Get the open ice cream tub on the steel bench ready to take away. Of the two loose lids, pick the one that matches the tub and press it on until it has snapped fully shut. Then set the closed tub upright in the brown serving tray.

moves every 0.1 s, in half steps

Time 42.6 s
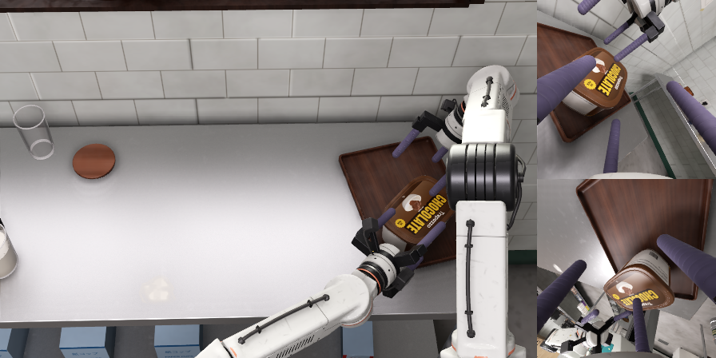C555 R588835485457589486562540567116e586733411 L582827443564523573556421476116e466792336

R495502495 L506496499
R498500499 L503496495
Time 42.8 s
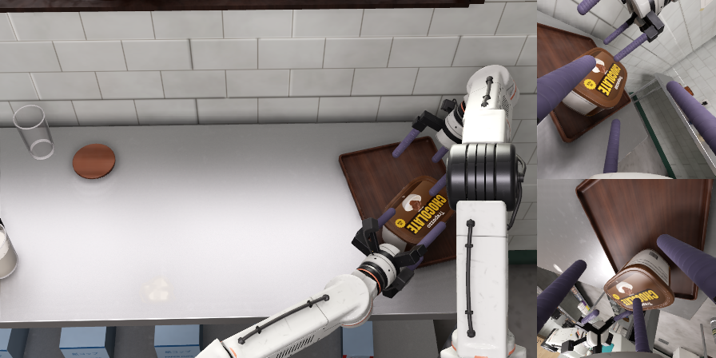C555 R588835486457589486562541567116e586734411 L582827443564523573556421476116e466792336

R505498503 L497494488
R511492510 L490490482
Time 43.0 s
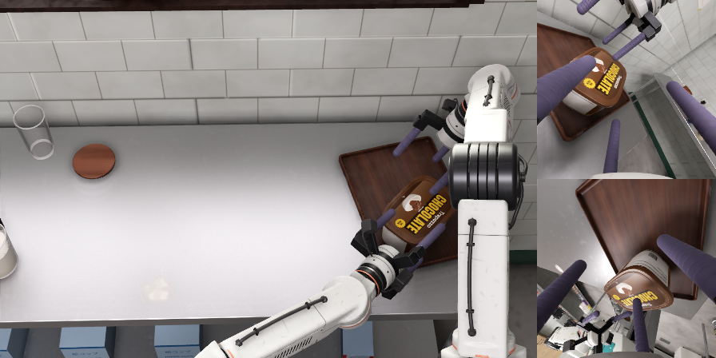C555 R589835487456589486563542566116e587734411 L581827442565522573555420475116e465793335

R516478515e515514513 L482478477
R519462518e515512511 L482464475
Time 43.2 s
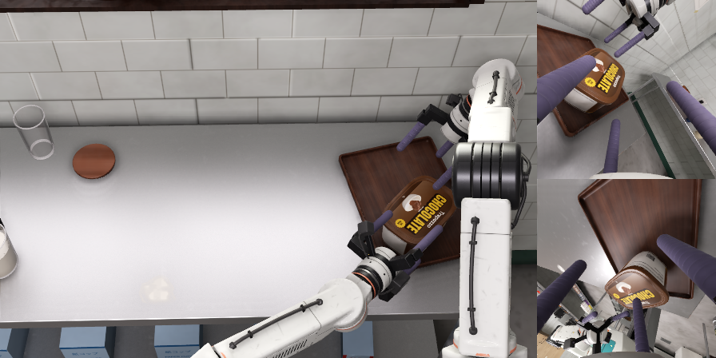C555 R591833489455588486563542565116e589735412 L579824440565521573555420475116e462792334

R521446518 L477452472
R523434517 L475444471
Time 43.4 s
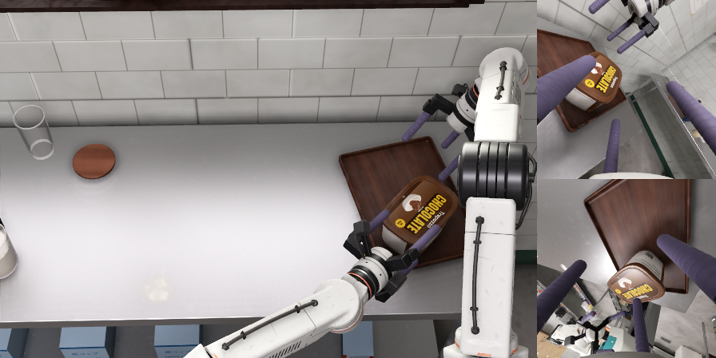C555 R593826491455588486563542565116e591735412 L576819437565521573554420474116e459788332

R524426513 L474440467
R522420507 L473444465
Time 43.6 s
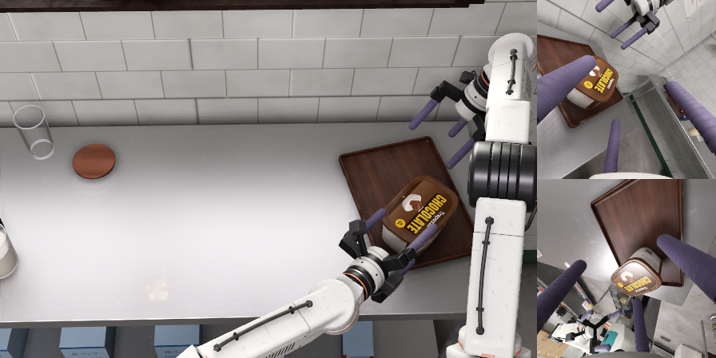C555 R596818493455588486563542565116e595734411 L573812433565521573554420474116e456781329

R519420504e522498497 L471448464
R517428504 L472454468
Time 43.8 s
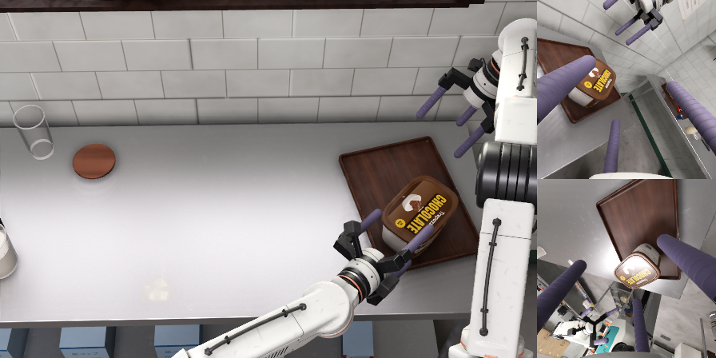C555 R598809494455588486563542565116e597733410 L570807429565521573554420474116e453776325

R513446501 L480468476
R510466500 L490480484
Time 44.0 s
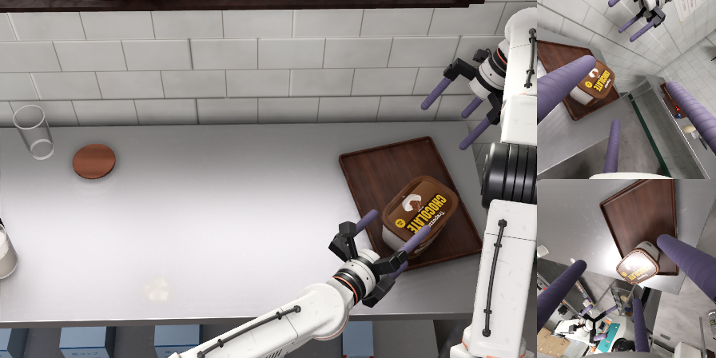C555 R599804494455588486563542565116e599732409 L568804427565521573554420474116e450772322

R506486499 L496488491
hold
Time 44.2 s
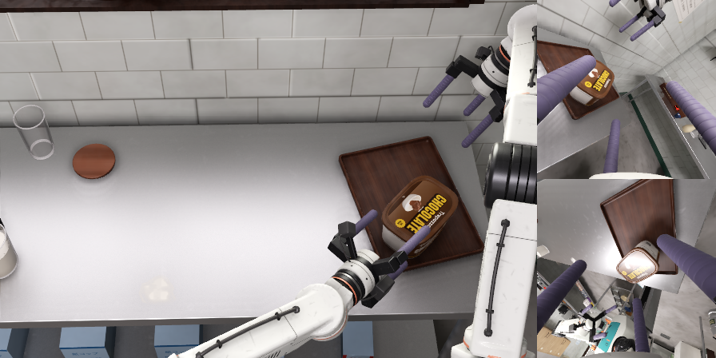C555 R600803494455588486563542565116e600732409 L568803427565521573554420474116e450771321

L500498498
R499496496
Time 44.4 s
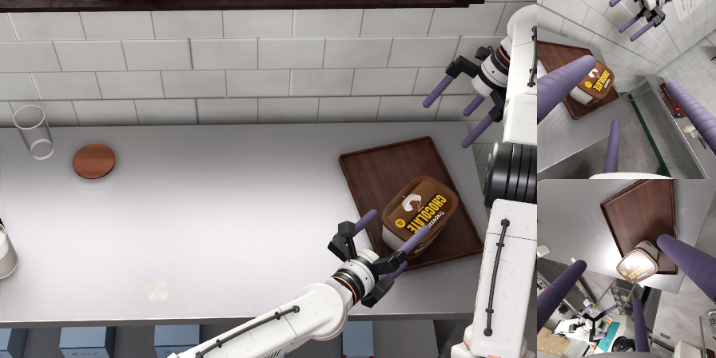C555 R600804494455588486563542565116e600732409 L568803427565521573554420474116e450771321

hold
hold
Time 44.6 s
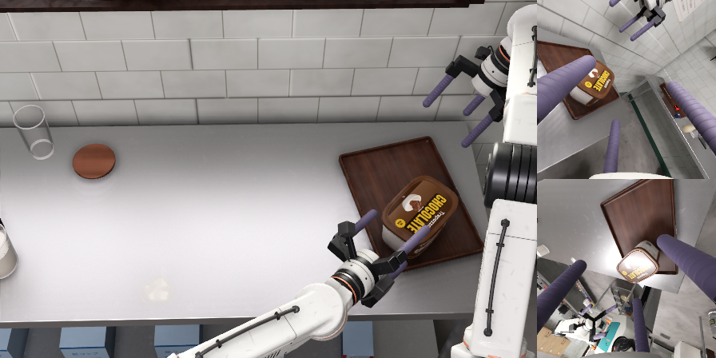C555 R600803494455588486563542565116e600732409 L568803427565521573554420474116e450771321

hold
R499498496
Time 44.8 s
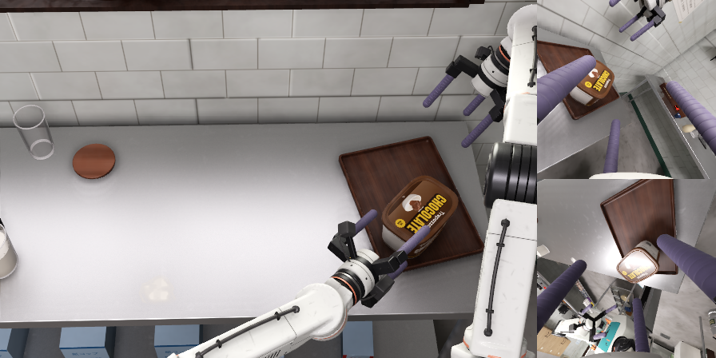C555 R600803494455588486563542565116e600732409 L568803427565521573554420474116e450771321

hold
hold
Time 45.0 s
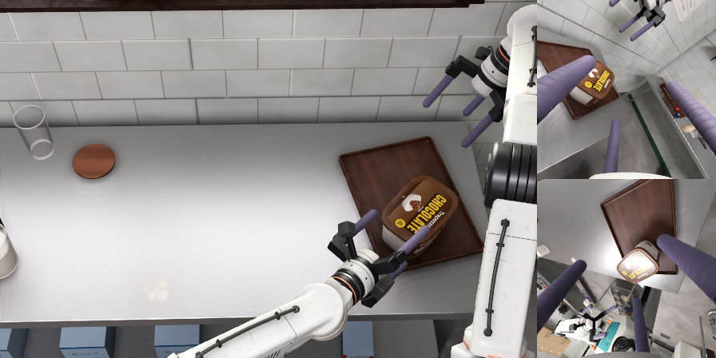C555 R600803494455588486563542565116e600732409 L568803427565521573554420474116e450771321

hold
hold
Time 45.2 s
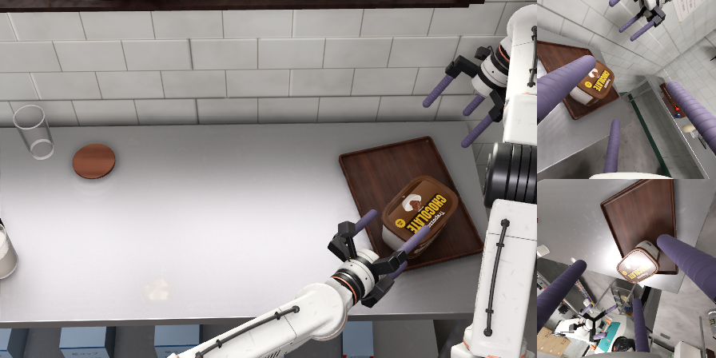C555 R600803494455588486563542565116e600732409 L568803427565521573554420474116e450771321

done
